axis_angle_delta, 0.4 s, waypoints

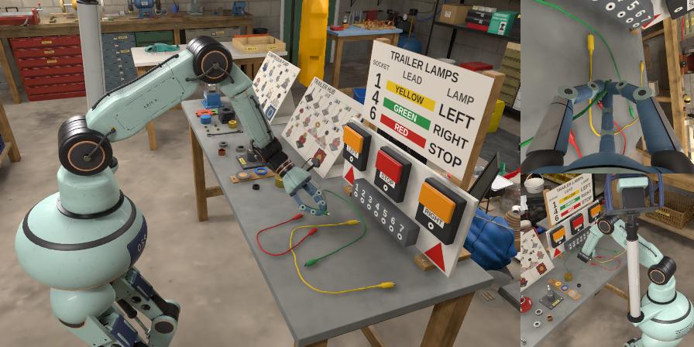R 601 107 881, 67 -50 -54, -31 -86 41, 7, tips 0 -13 147, 6 3 144, -12 7 147. Base. Camera 430 -835 1545, -2 87 -50, 100 2 1

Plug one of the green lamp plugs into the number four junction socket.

position: 5.2 -1.6 0.3; rotation: -0.01 -0.03 1.00 25.0; gripper: 0.0; thumb: 0.0 0.5 -0.2; index: 0.0 0.0 0.0; middle: 0.5 -0.7 -0.3
base: 0.0 0.0 0.0
